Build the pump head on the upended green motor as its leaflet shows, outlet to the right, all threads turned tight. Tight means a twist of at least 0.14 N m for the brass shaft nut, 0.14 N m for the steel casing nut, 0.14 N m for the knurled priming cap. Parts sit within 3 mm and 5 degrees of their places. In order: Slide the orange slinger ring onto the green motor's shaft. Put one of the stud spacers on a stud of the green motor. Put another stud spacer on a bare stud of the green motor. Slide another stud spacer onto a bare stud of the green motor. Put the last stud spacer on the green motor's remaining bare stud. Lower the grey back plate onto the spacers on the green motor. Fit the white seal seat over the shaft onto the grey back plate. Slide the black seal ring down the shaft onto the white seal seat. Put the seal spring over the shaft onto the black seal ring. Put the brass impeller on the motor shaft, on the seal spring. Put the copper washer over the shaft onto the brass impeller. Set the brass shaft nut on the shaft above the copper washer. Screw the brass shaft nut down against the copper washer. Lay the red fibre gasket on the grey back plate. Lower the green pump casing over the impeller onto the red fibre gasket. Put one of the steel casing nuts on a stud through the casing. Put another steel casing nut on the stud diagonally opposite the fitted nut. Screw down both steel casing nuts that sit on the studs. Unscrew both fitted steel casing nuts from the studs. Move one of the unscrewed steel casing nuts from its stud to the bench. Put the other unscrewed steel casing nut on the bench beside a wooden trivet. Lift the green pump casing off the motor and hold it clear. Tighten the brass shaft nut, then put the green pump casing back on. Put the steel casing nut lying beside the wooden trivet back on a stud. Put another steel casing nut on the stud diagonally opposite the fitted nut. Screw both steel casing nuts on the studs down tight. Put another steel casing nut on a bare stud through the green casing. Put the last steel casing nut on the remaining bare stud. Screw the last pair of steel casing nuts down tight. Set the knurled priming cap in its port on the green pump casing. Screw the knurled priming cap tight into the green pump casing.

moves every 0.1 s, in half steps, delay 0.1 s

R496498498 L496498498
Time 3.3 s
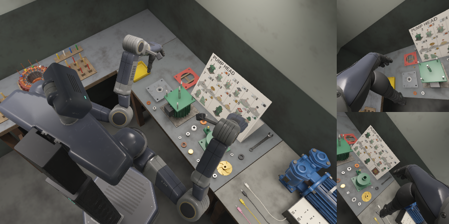C558 R548746384500600500553500585096t515488623i521606624m504606625r487607622l472604602e511753318 L476757484500600500447500415096t515512623i521394624m504394625r487393622l472396602e439759412

Lm500502500
Li498500500m500519499r500511501l500502501
Li496500500m500544485r500542494l502524507
Li495500500m501554462r502563467l506554496
Lm502539457r503548448l507560467
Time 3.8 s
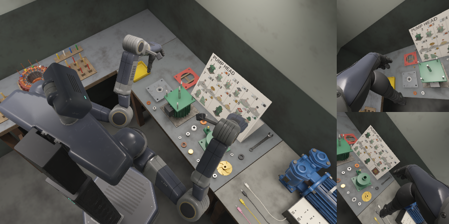C558 R548746384500600500553500585096t515488623i521606624m504606625r487607622l472604602e511753318 L476757484500600500447500415090t515512623i519394624m504419622r487412622l472404606e439759412

Li498500500m501515471l504536455
Ll501509467
Lm501501494l500499486
Lm501500496r500500495l501499495
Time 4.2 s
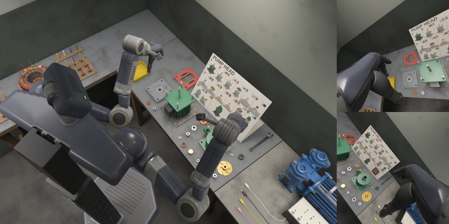C558 R548746384500600500553500585096t515488623i521606624m504606625r487607622l472604602e511753318 L476757484500600500447500415072t515512623i515395624m506456579r490460571l478462565e439759412

Rm500498500 Ll501499497
Ri498500500m500481499r500489501l500498501 Lm500500499r500500498
Ri496500500m500456485r500458494l502476507 Lr500500499
Ri495500500m502446462r502437467l506446496
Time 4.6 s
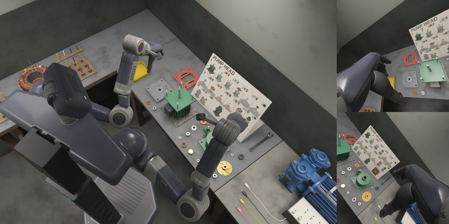C558 R548746384500600500553500585096t515488623i521606624m504600625r487604622l472604603e511753318 L476757484500600500447500415072t515512623i515394624m506456575r490460566l479461560e439759412

Rm502461457r503452448l507440467
Ri498500500m502485471l504464455
Rm501496488l501491467
Rm500499494l500501488
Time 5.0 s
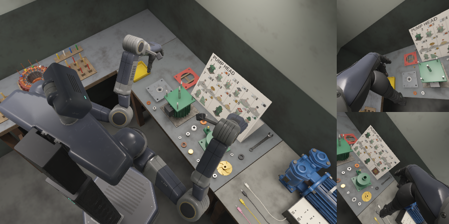C558 R548746384500600500553500585071t515488623i516604624m506544581r490540574l479537575e511753318 L476757484500600500447500415072t515512623i515394624m506456575r490460566l479461560e439759412

Rm500500496r500500495l501501495
Rl501501496 L497498501
Rr500500498l501500498 L498494506502498496500
Rr500500499l500500499 L498486510503494493500e501508513
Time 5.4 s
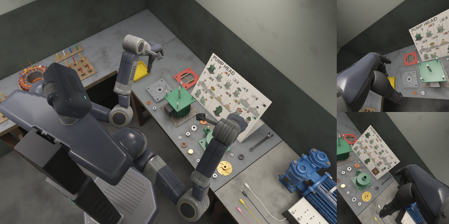C558 R548746384500600500553500585072t515488623i515606624m506544575r490540567l479539560e511753318 L476757484500600500447500415072t515512623i515394624m506456575r490460566l479461560e440759412

L498476516506490490500e501514524
L499470523508488486500e501518535
L502462527510486480500e501518541
L501458529511484479500e499520545
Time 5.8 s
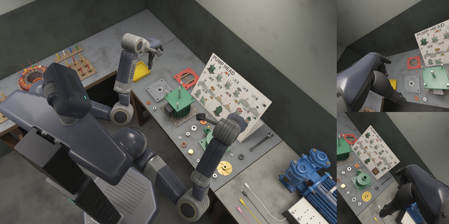C558 R548746384500600500553500585072t515488623i515606624m506544575r490540566l479539560e511753318 L477753488507600505453507412072t515512623i515394624m506456575r490460566l479461560e440761417

L503454529513484477500e496522557
L506452528514486476500e492530563
L508456523515486474500e487530568
L510462519514488476500e482530570
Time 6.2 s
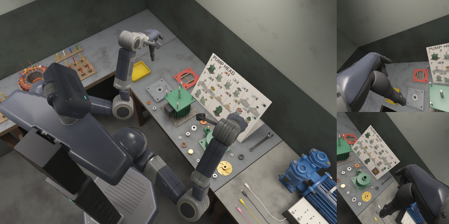C558 R548746384500600500553500585072t515488623i515606624m506544575r490540566l479539560e511753318 L479742495524595518468525409072t515512623i515394624m506456575r490460566l479461560e438768433

L514474512513490477500e477532573
L519486508510492480500e471532577
L522504505507496483500e465532576
L523522503505498487500e457534573
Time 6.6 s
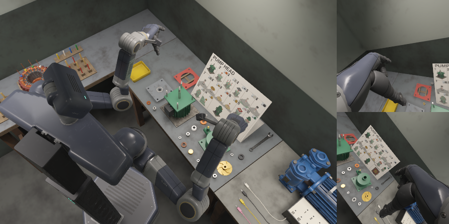C558 R548746384500600500553500585072t515488623i515606624m506544575r490540566l479539560e511753318 L483737498536589528478537410072t515512623i515394624m506456575r490460566l479461560e434773445

L522538498502498490500e452534569
L519556497496500494500e450528566
L514572497493500497500e447526561
L510586497489498500500e446526554
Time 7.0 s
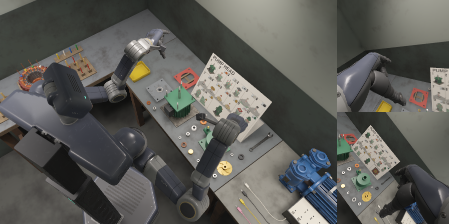C558 R548746384500600500553500585072t515488623i515606624m506544575r490540566l479539560e511753318 L489745498541586530483540410072t515512623i515394624m506456575r490460566l479461560e424780460

L503596497486498503500e446522547
L495600496484498507500e449520542
L488600497484496508500e451518536
L482596497482494508500e456514529
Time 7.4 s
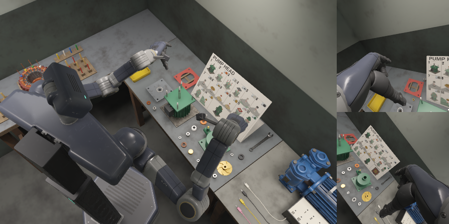C558 R548746384500600500553500585072t515488623i515606624m506544575r490540566l479539560e511753318 L490766497539589523484531406072t515512623i515394624m506456575r490460566l479461560e412785471

L480586496484494507500e461512523
L478576495486494507500e465510518
L480562496486494507500e472506515
L483548495489496506500e481506510
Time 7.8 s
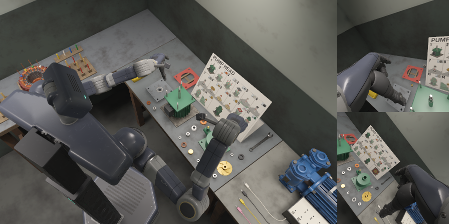C558 R548746384500600500553500585072t515488623i515606624m506544575r490540566l479539560e511753318 L487786496533593514487519403072t515512623i515394624m506456575r490460566l479461560e403788476

L486532497494498504500e487504506
L490514498497498501500e492502503
hold
L498500499
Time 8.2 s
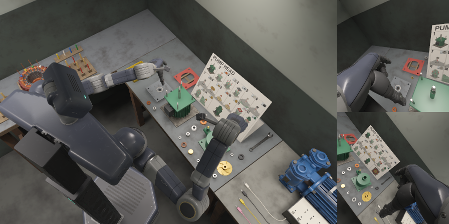C558 R548746384500600500553500585072t515488623i515606624m506544575r490540566l479539560e511753318 L484794496530595510489513402072t515512623i515394624m506456575r490460566l479461560e399789478

hold
hold
L496498498
R495500502
R489518521502506501500
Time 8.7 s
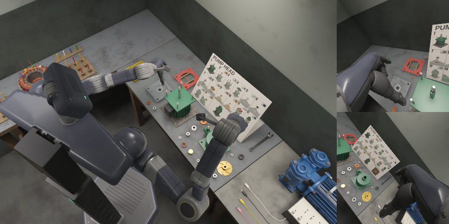C558 R548746384500600500553500585072t515488623i515606624m506544575r490540566l479539560e511753318 L484794496530595509489513401072t515512623i515394624m506456575r490460566l479461560e399789478

R481542546503512503500
R475558567505518504500
R471566577507522505500
R468570580509522506500e509536521
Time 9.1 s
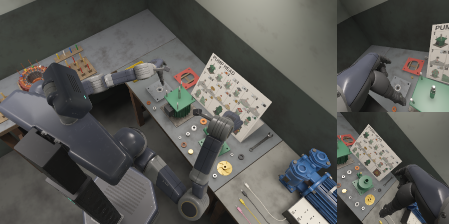C558 R545754393498600502560500580072t515488623i515606624m506544575r490540566l479539560e512758320 L484794496530595509489513401072t515512623i515394624m506456575r490460566l479461560e399789478

R468570580509520506500e511532526
R468570580507520505500e517530533
R470570580507522505500e520530541
R470570580507522505500e521530545
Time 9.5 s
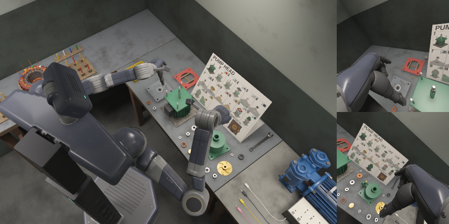C558 R538770411494600508572499570072t515488623i515606624m506544575r490540566l479539560e515766325 L484794496530595509489513401072t515512623i515394624m506456575r490460566l479461560e399789478

R470570580507522505500e521532549
R468570580507522505500e521532554
R468570578509522506500e518532561
R472560569507518505500
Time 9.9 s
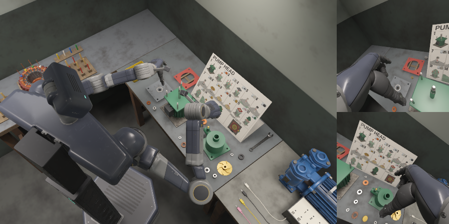C558 R532786429491599514582499557072t515488623i515606624m506544575r490540566l479539560e519772337 L484794496530595509489513401072t515512623i515394624m506456575r490460566l479461560e399789478

R478548554505514504500
R487528532504510502500
R494508510
hold
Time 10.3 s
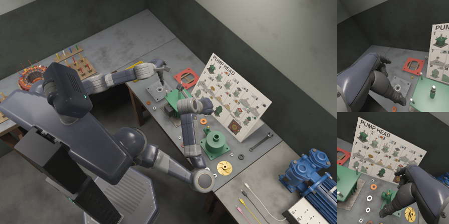C558 R528797441490598518588500547072t515488623i515606624m506544575r490540566l479539560e521778347 L484794496530595509489513401072t515512623i515394624m506456575r490460566l479461560e399789478

hold
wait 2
R496498498
hold
hold
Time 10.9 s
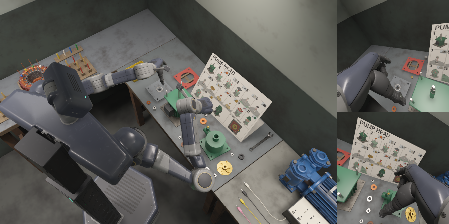C558 R528797441490598519588500547072t515488623i515606624m506544575r490540566l479539560e521778347 L484794496530595509489513401072t515512623i515394624m506456575r490460566l479461560e399789478

R496498498
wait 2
B500500498
B501502491
B504505480
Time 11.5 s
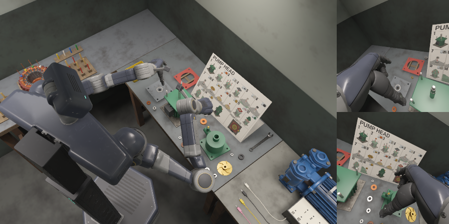C558 R528797440490598519588500547072t515488623i515606624m506544575r490540566l479539560e521778346 L484794495530595509489513401072t515512623i515394624m506456575r490460566l479461560e400789478

B506508467
B508510456
R497498501 B509512446
B511514438
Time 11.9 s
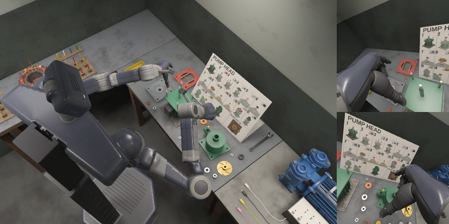C558 R531797432492598519592500538072t515488623i515606624m506544575r490540566l479539560e516778339 L493794491530595506480513403072t515512623i515394624m506456575r490460566l479461560e407789481

B512516431
B513516426
B514517424
B514517424
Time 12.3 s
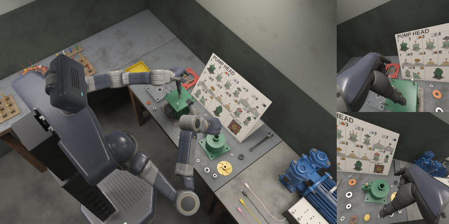C558 R537797412496598521598500519072t515488623i515606624m506544575r490540566l479539560e503778324 L511794477531595500460513409072t515512623i515394624m506456575r490460566l479461560e425789485

B514517425
B513516429
B512514434
B510513442
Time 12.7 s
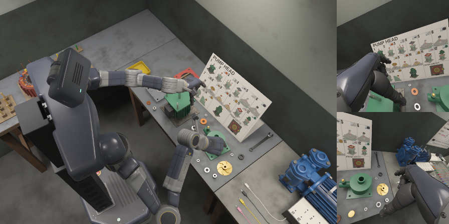C558 R539797390501598521600500496072t515488623i515606624m506544575r490540566l479539560e486778311 L528794459530595493441513420072t515512623i515394624m506456575r490460566l479461560e446789486

B508511451
B507509461
B505506472
B502504485
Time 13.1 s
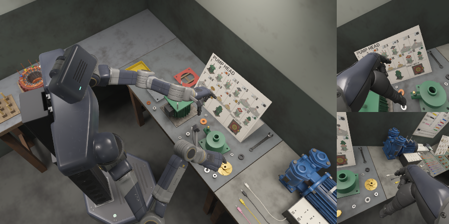C558 R536797374504598521598500481072t515488623i515606624m506544575r490540566l479539560e472778305 L537794444529595489429513430072t515512623i515394624m506456575r490460566l479461560e460789483

hold
hold
hold
hold
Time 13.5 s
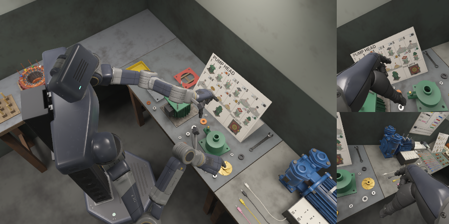C558 R536797371505598521598500478072t515488623i515606624m506544575r490540566l479539560e470778304 L538794441529595488428513432072t515512623i515394624m506456575r490460566l479461560e462789483

hold
R506508507503500499500t500507502i500493502 L496520509498490499500t500493502i500507502
R514516512507502499500t500512502i500489502 L496540516496480498500t500488502i500511502
R519526516510504497500t500511501i500488501 L496556520494472498500t500489501i500512501
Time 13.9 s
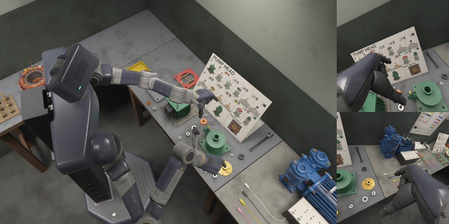C558 R537797372505598521598500478070t515489623i515604624m506544575r490540566l479539560e470778304 L538795442529595488430513430069t515511623i515396624m506456575r490460566l479461560e462790482

R523532518508504497500t500510498i500489495 L497562523494468498500t500490499i500511495
R523538518508502497500t500508494i500490490 L497566524494468498500t500492494i500510490
R521542517510502497500t500510488i501488483 L497564524494468498500t500490488i501512483
R516544513508502497500t501511484i501489487e489526511 L497564523494468500500t501489484i500504493e489516491
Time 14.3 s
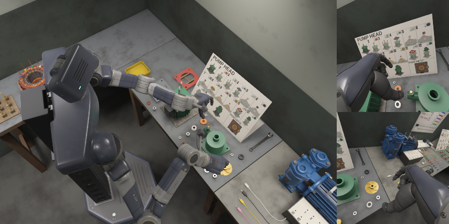C558 R542805376507596527597500476045t515505623i515586620m506544575r490540566l479539560e470784308 L538809447533594491447510416045t515495623i515414620m506456575r490460566l479461560e457797480

R513546512505502498500t501511488i501490493e489524511 L497566523494468500500t499495491i500503493
R510548508505502498500t501511493i500497498e487526512 L497566524494468498500t499498496i499500499
R506550507t500505499e485528511 L497566524494468498500t499496500i500505498m500500499r500500499l500500499
R501550503t500505499i501492498m500500498r500501499l500500499e483526510 L497564523494468498500t501498497i501501498m500500499r499500500l499500500
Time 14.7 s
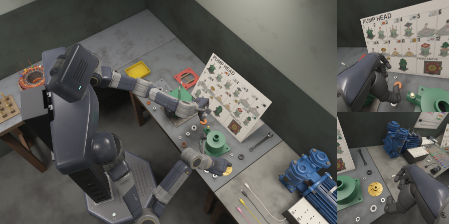C558 R545815378508594532597500475024t517519607i517573607m506544575r490540566l479539560e467790310 L538823452535593495469507405032t515486610i516421609m506456575r490460566l479461560e455800478

R499550502t499499500i500497501m500500499r500501500l500501500e481524510 L497564523494468498500t501496500i501504498m500500499r500500499l500500499
R497552501t500501500l500500501e481522510 L497564524494468498500t501491498i502509496m500500497r500500497l500500498
R497552501t500500499i500498500l500500501e481522510 L497568523494470500500t500501499i499498500m500500501r500500501l501500501
R497552501t501510496i502489495m500500498r500500498l500500498e483522510 L497576518496474500500i499495501
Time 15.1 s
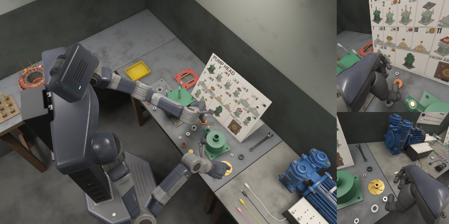C558 R546827379509594533597500475020t516522607i517570608m506544574r490541566l479539560e463795312 L538838457537593500493503400023t516480608i517427607m506456573r490460564l479461558e453803474

R497550501t501501500i500501500m500500501r500499500l501500500e485520511 L497580514496480498500m500500502r500500502
R497550501t500499501r500500501e485520511 L496570509498488499500
R497550501i499506502l500500501e487518512 L498552506
R497552501e487518512 L497528501
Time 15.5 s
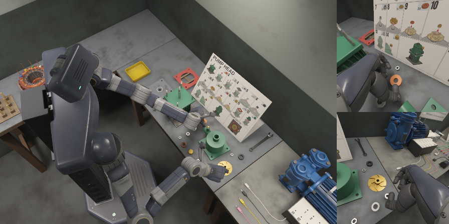C558 R546838379508594533597500475016t517525606i517568607m506544574r490540566l479539560e459800314 L538855460537593503509500400029t516483607i516422608m506456574r490460566l479461560e453803469

R497550501e488516513 L497508501
R497544501e491514511
R498538499e494512510
R497532501e494510509
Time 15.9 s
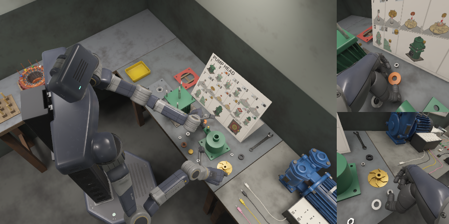C558 R546849379509594533597500475018t517524606i517570607m506544574r490540566l479539560e456804316 L538859460537593504509500400029t516484607i516422608m506456574r490460566l479461560e453804469

R497522501e497506507
R497510501
hold
hold
